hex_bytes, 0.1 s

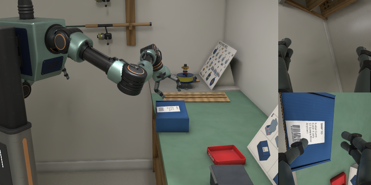R 146 497 1509, 44 88 20, 89 -46 5, 67, tips 0 -43 145, 12 41 147, -12 41 147. L -424 465 1916, 43 80 42, -26 55 -79, 126, tips 0 75 145, 12 -74 146, -12 -74 146. Base. Camera 664, -1 31 95, 100 2 0

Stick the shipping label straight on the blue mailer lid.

800800800800800800775800800800800800800800800800800800800800800800000800800800800800800800800800800800800
